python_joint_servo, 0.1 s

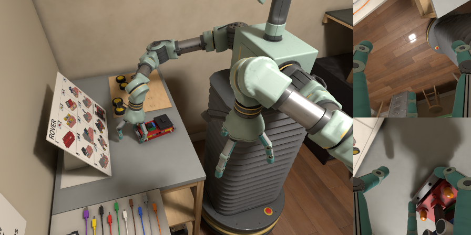R joints 77 22 -86 88 -142 97 27, 580 -76 27, 22 4 -97, -96 -17 -22, 89, tips 0 -54 147, 45 26 147, -45 26 146. L joints 133 72 -100 120 -117 142 -93, 333 370 313, 0 0 -100, 0 -100 0, 142, tips 0 82 147, 71 -41 147, -71 -41 147. Torso joints 325. Base. Camera 596 734 825, -20 -72 -67, -96 28 -2
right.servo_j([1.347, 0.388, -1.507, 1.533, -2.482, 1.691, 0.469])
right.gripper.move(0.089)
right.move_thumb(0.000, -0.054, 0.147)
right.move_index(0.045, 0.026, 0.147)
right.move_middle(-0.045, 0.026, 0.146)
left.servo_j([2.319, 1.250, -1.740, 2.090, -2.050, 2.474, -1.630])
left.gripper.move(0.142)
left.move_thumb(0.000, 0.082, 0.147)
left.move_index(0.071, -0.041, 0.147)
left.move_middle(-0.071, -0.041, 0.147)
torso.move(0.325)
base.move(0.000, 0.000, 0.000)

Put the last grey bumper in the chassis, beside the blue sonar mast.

right.servo_j([1.347, 0.386, -1.506, 1.525, -2.480, 1.689, 0.465])
right.gripper.move(0.077)
right.move_thumb(0.000, -0.058, 0.147)
right.move_index(0.020, 0.025, 0.143)
right.move_middle(-0.022, 0.026, 0.143)
